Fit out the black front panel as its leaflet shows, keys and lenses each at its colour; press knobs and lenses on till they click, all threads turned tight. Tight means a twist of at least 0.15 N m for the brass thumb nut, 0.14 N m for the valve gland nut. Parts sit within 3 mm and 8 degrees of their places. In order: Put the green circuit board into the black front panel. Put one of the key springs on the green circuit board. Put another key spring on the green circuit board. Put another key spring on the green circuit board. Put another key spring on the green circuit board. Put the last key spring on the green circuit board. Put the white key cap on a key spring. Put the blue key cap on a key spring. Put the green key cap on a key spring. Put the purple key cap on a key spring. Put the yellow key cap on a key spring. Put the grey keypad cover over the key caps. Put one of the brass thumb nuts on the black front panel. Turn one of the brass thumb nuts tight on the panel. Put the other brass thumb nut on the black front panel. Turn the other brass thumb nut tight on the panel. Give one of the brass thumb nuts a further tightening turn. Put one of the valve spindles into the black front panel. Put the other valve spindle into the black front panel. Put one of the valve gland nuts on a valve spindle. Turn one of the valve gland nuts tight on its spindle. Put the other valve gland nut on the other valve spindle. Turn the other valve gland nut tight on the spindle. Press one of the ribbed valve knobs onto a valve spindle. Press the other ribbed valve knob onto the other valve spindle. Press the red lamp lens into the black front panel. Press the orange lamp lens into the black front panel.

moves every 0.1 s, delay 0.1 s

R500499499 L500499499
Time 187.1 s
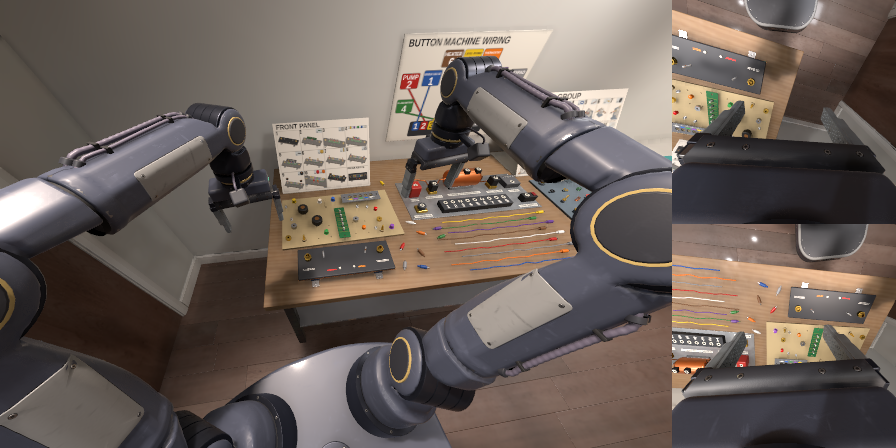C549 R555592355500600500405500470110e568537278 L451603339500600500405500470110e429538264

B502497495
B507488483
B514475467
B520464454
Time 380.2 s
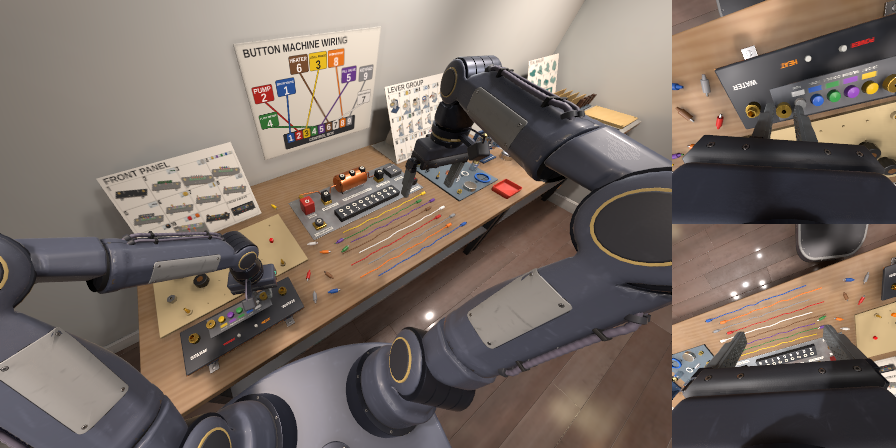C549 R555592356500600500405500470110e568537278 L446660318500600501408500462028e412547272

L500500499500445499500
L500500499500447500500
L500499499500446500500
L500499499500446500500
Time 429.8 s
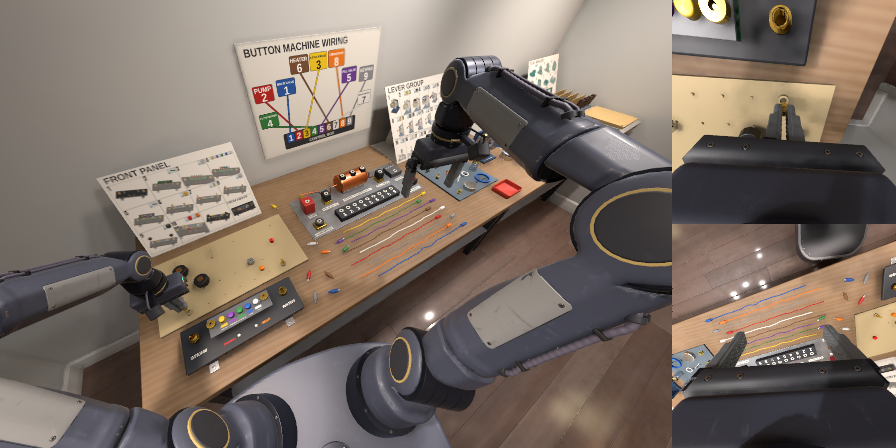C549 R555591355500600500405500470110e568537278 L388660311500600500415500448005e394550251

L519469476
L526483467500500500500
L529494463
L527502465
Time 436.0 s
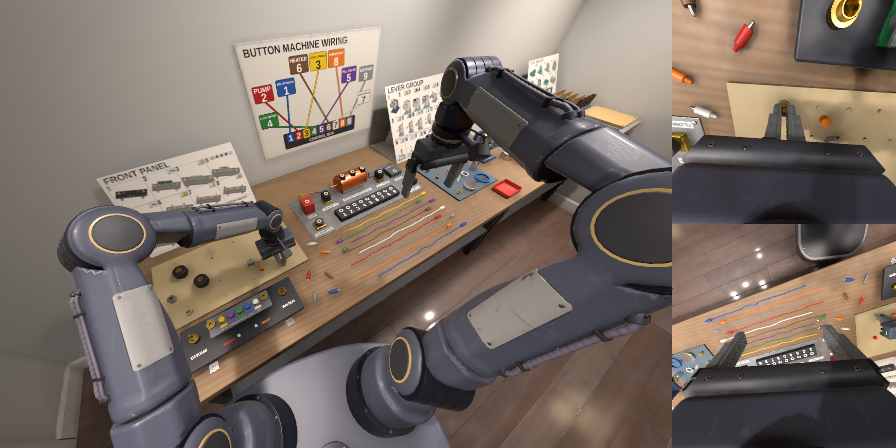C549 R555592355500600500405500470110e568537278 L453670353500600500415500448006e414569300

hold
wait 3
L500486498
L500471496
L502460488
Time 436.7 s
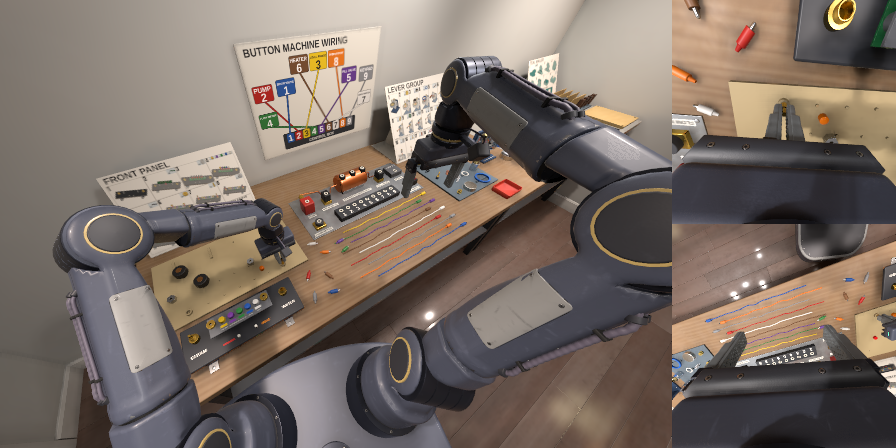C549 R555592355500600500405500470110e568537278 L453664353500600500415500448005e414566297

L504460478e495477476
L506470465e494477473
L508484455500500500500e496477472
L509495451e498480473
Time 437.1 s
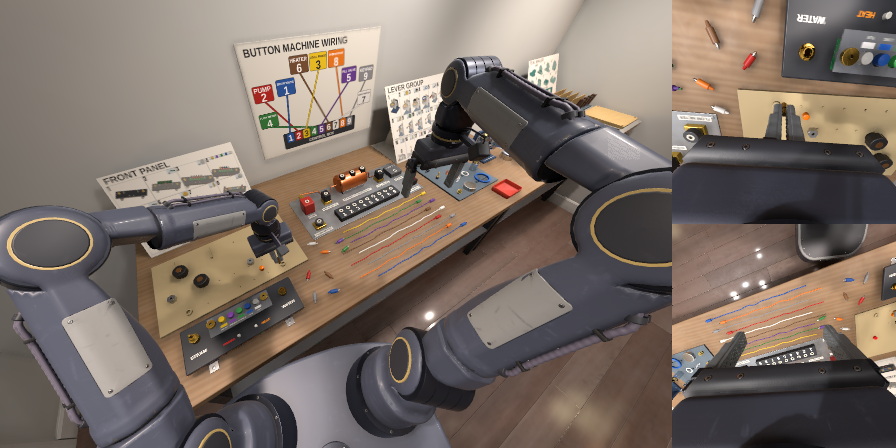C549 R555591355500600500405500470110e568537278 L455652339500600501415500448005e412555285

L509501452e499484478
L506510466
L502516483
L500512493
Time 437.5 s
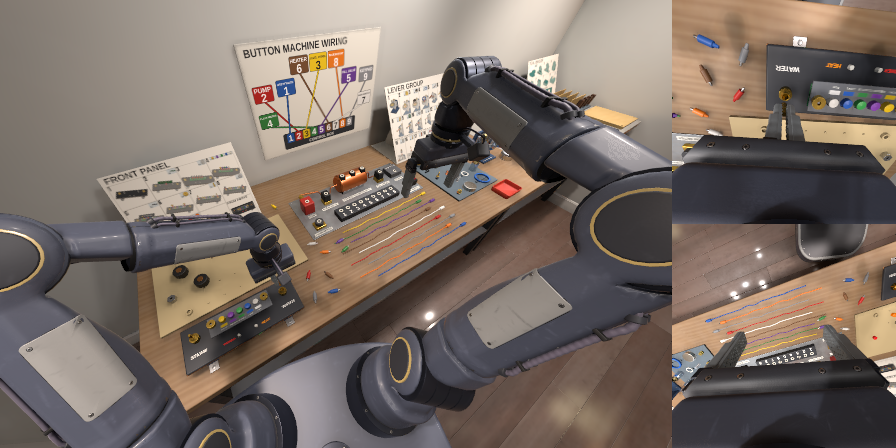C549 R555592356500600500405500470110e568537279 L458656325500600500415500448005e412551280

hold
L500499499
hold
L500500499
L500502499
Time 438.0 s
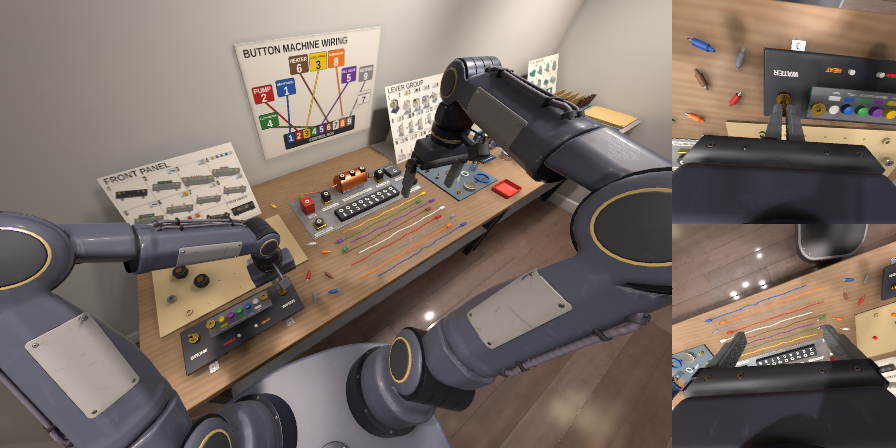C549 R555592355500600500405500470110e568537278 L458657325500600500415500448005e412552281

L500504500
L500506500
L500507499
L499505499
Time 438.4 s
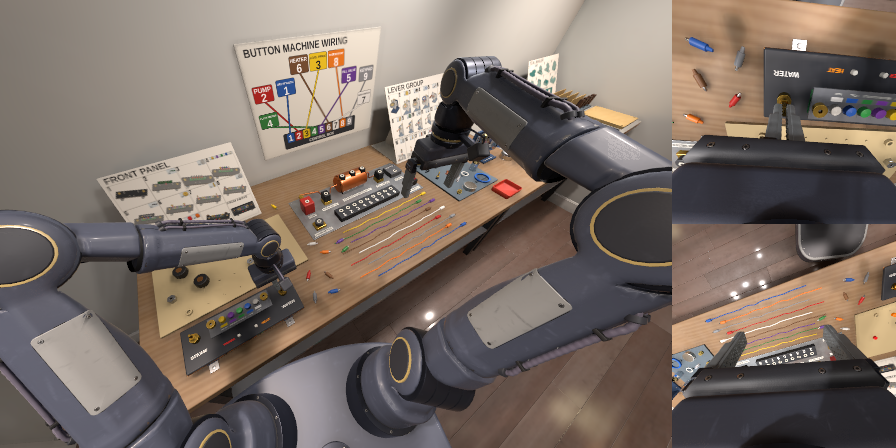C549 R555592356500600500405500470110e568537278 L458659325500600500415500448005e413553282

hold
hold
L500499499
L500500499
L500504499
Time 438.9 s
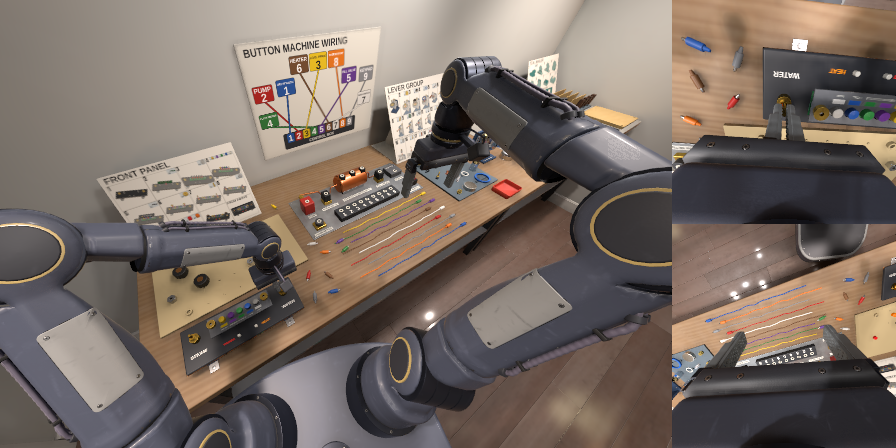C549 R555592356500600500405500470110e568537278 L458660325500600500415500448005e413553283

L500508499500500500513
L500506499
L500502499
hold
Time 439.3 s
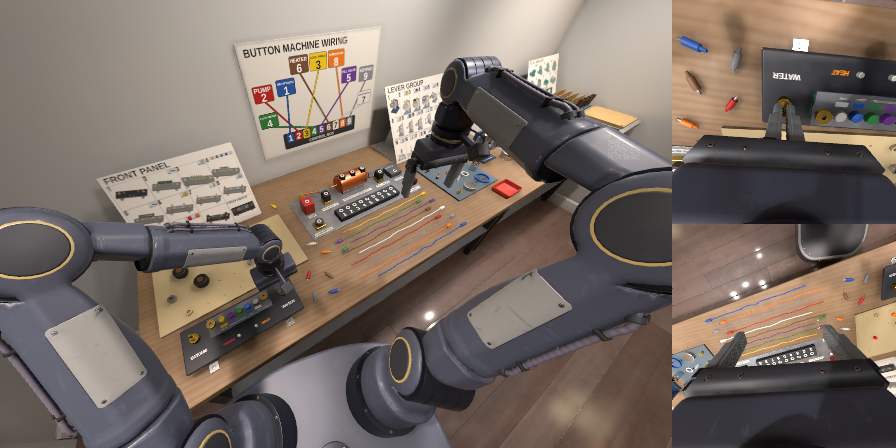C549 R555592356500600500405500470110e568537278 L458662325500600500415500448005e413554284

hold
hold
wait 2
L499487499
L497475501500499500521
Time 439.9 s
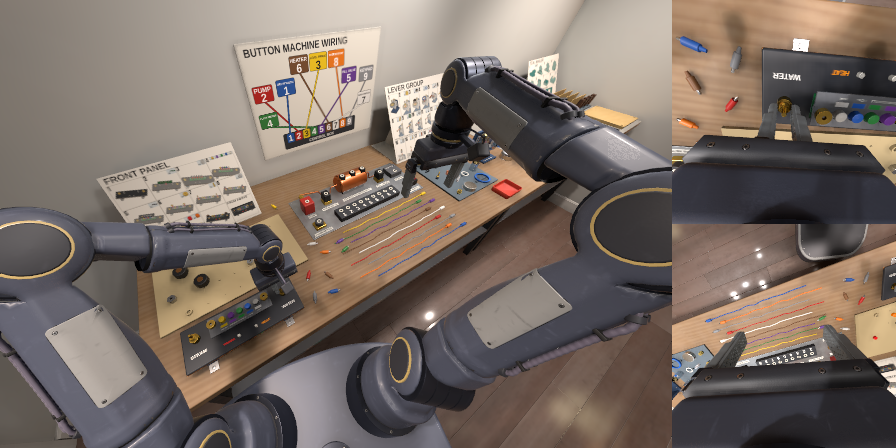C549 R555592355500600500405500470110e568537278 L458662325500600500415500448018e413553283

L487474511500492500500
L475481521500485500500
L467490527500480500500
L464496530500478500500e490509504
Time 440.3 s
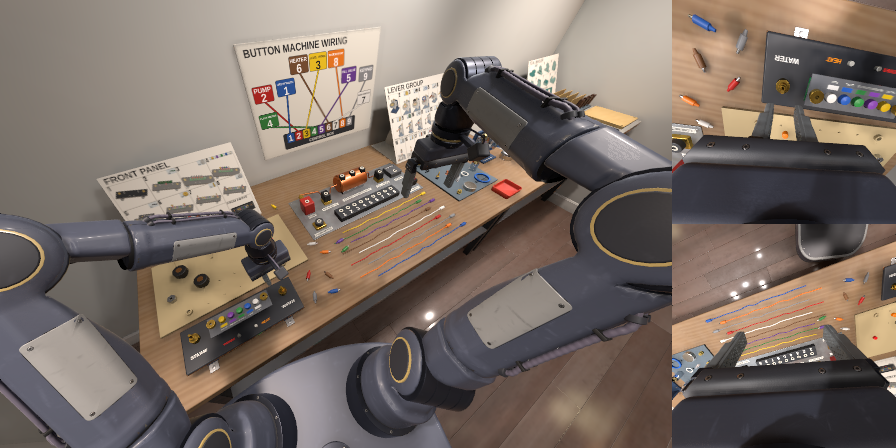C549 R555592356500600500405500470110e568537278 L450652331500600500424500435039e410551279

L463499531500478500500
L463500531501478500500
L463503531501478500500
L465507529500479500500
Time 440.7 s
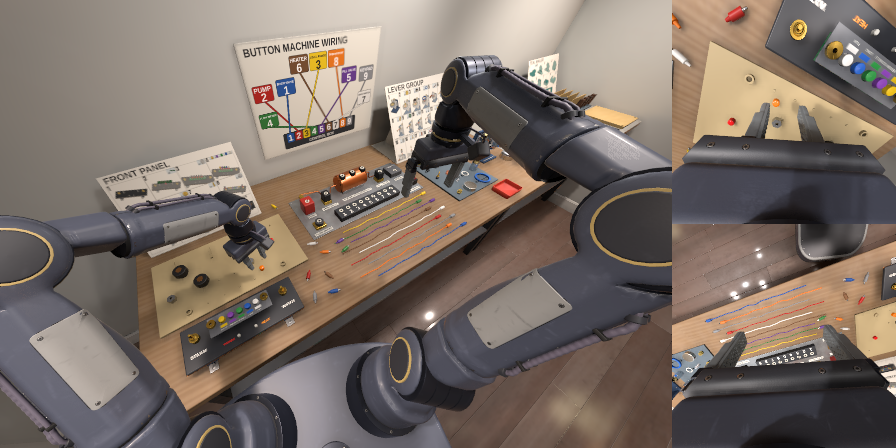C549 R555591355500600500405500470110e568537278 L435652345500600500449500414039e407556283

L472518523500483500500
L480527517501488501500
L490527508501494501500
L497521502
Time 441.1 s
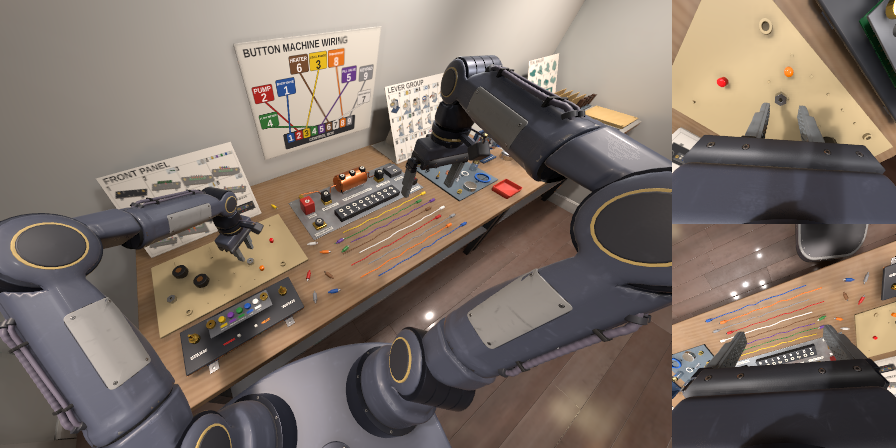C549 R555591355500600500405500470110e568537278 L424661355500600500470500405039e406563290

L499512500
hold
hold
hold
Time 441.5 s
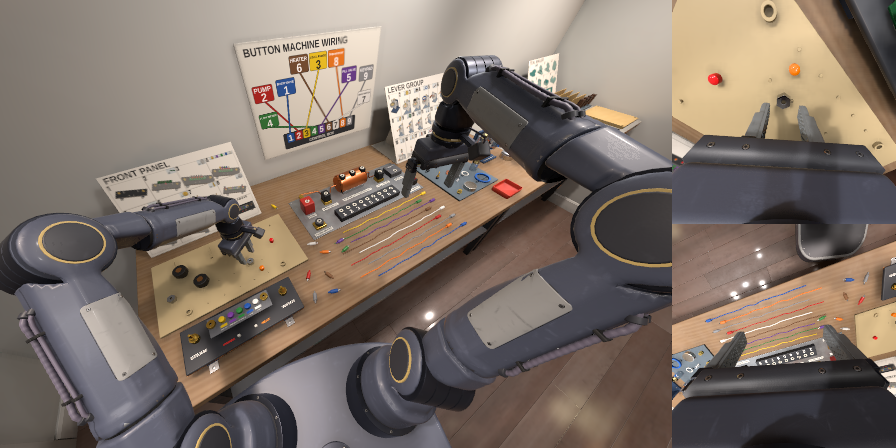C549 R555591355500600500405500470110e568537278 L423665355500600500471500404039e406565291

L501507499e496506503
L501516499500502500500
L501519499500503500500
L500515499500502500500
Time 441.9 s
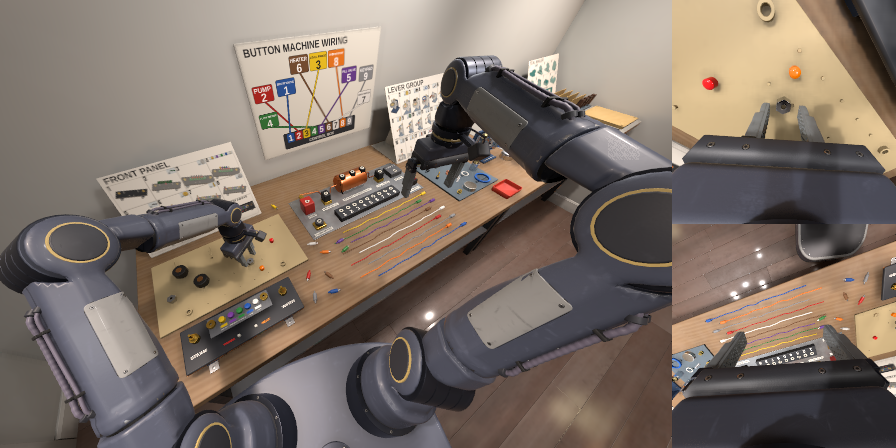C549 R555591355500600500405500470110e568537278 L424671355500600500468500405039e405568293

L500508499
hold
hold
L500499499500500500461
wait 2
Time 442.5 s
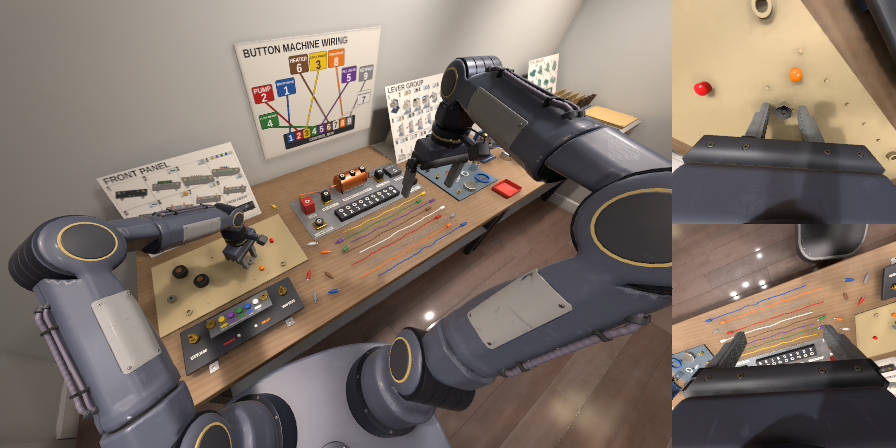C549 R555591355500600500405500470110e568537278 L424673355500600500468500405039e405569294

hold
hold
hold
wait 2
L500484499
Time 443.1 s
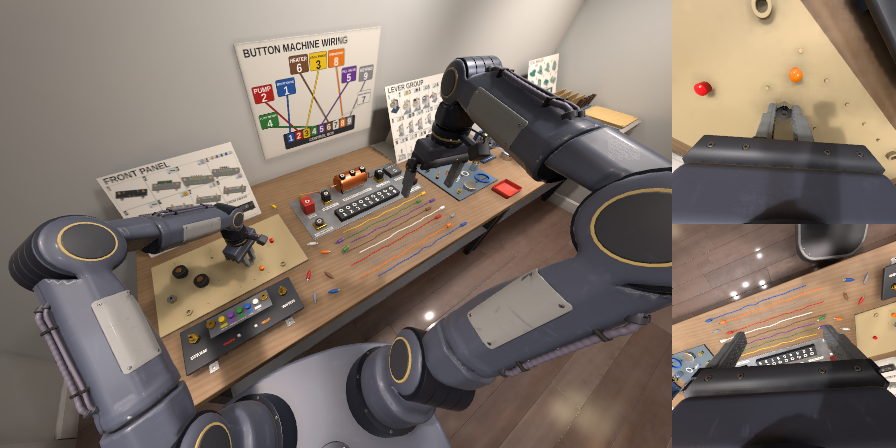C549 R555591355500600500405500470110e568537278 L424673355500600500468500405021e405569294

L499468498
L497455492501498500500
L495453483500496500500
L491463468500492500500
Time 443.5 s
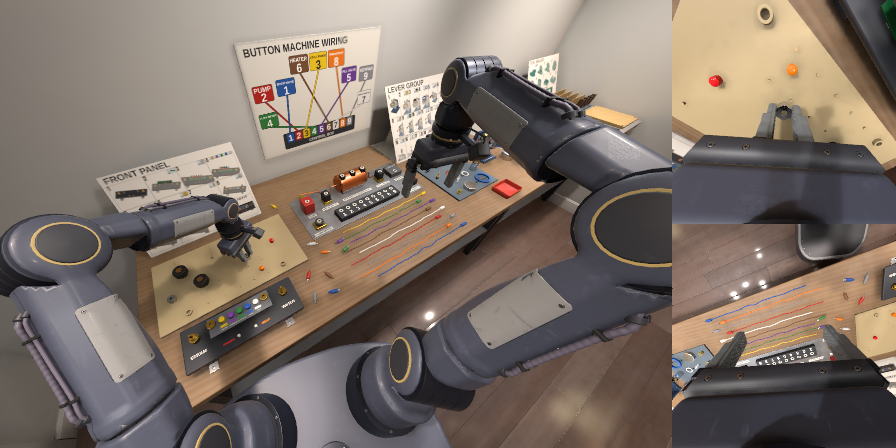C549 R555591355500600500405500470110e568537278 L423659353500600501470501405021e406559285

L487477455500488500500
L484490448499486499500e493478457
L482496446499485499500e494481457
L483499446500485500500e499482458
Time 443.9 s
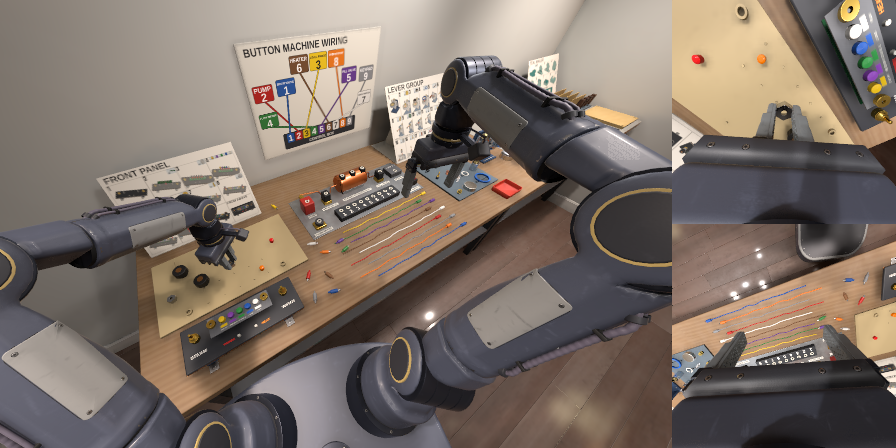C549 R555591355500600500405500470110e568537278 L417650334500600501487501401021e403549267

L483500445500485500500
L484500446499485500500
L483500445499484500500
L484499446500485500500
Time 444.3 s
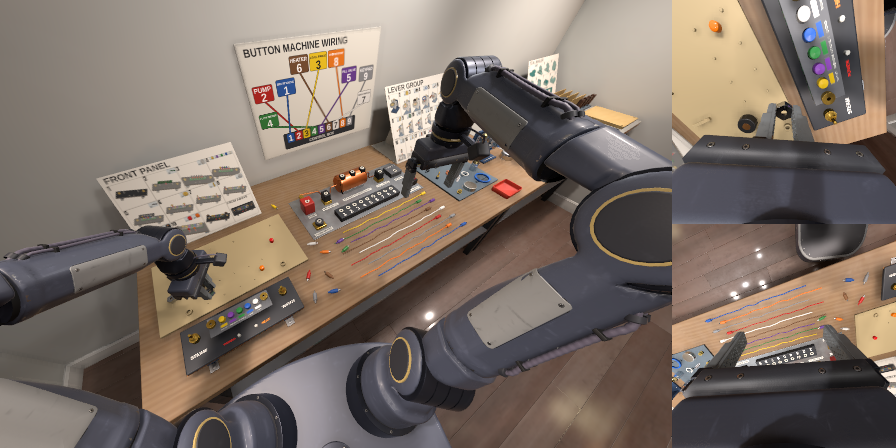C549 R555591356500600500405500470110e568537278 L410651311500600500510500401021e406541248

L485501450500487500500
L489507462499490500500
L494513478499494500500
L497513490
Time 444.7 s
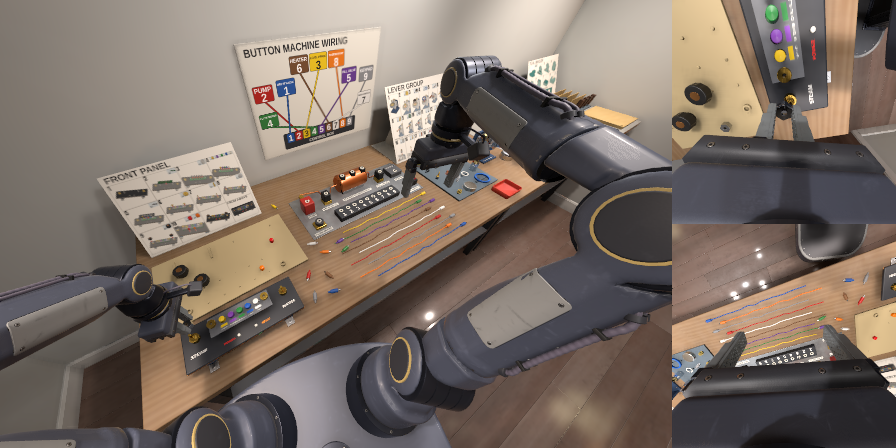C549 R555591356500600500405500470110e568537279 L404653293500600500527500404021e410539238

L499507497
L500503499
hold
hold
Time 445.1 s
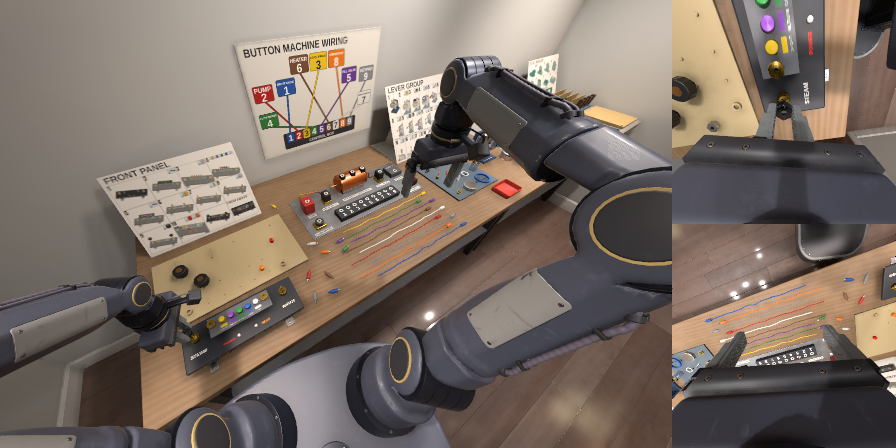C549 R555591356500600500405500470110e568537279 L404656291500600500528500404021e409539239

hold
L500501499
L500504499
L500508499
L501510499
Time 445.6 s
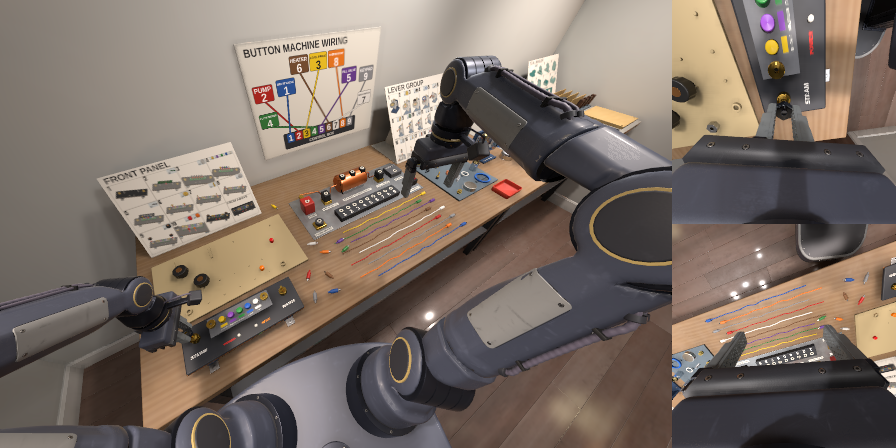C549 R555591356500600500405500470110e568537279 L404657291500600500528500404021e408540241

L500511499
L500510499
L500506499
hold
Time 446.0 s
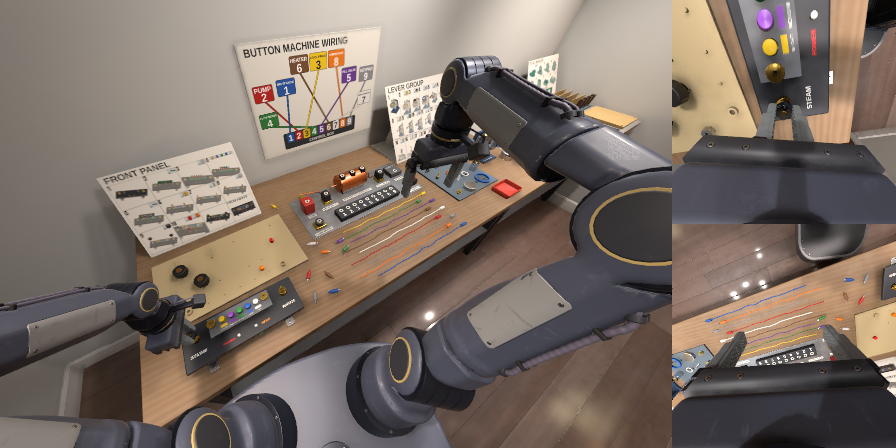C549 R555591356500600500405500470110e568537279 L404661291500600500528500404021e406541243

hold
hold
L502502500
L503501500
L500501500
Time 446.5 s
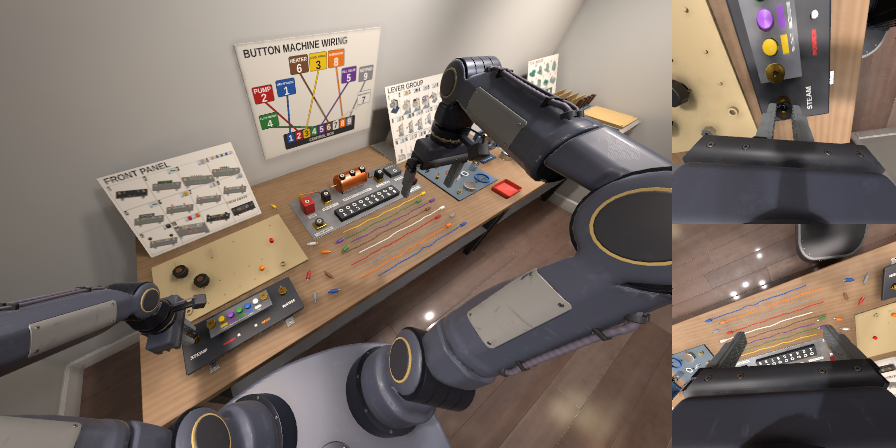C549 R555591356500600500405500470110e568537279 L404661292499600500528500404021e406541244

L498501500
L499501498
L502500497
L502499499
